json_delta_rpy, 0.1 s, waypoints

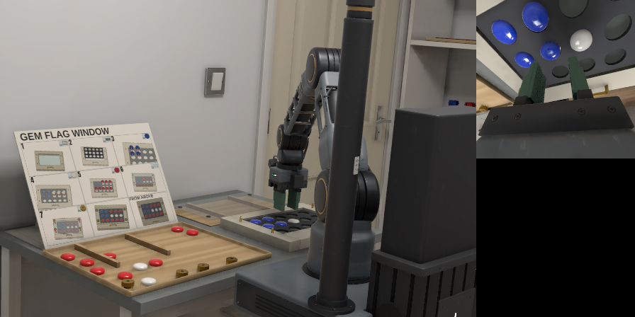R 448 -237 79, 0 0 -100, -15 -99 0, 36. Base. Camera -876 1196 561, 72 -67 -18, -67 -74 7

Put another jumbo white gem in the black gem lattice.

{"arm": {"position": {"x": -22.3, "y": 87.8, "z": 0.4}, "rotation": {"roll": 0.0, "pitch": 0.2, "yaw": -1.0}, "grip": 0.46}, "base": {"forward": 0.1, "left": 0.0, "turn_left": 0.0}}
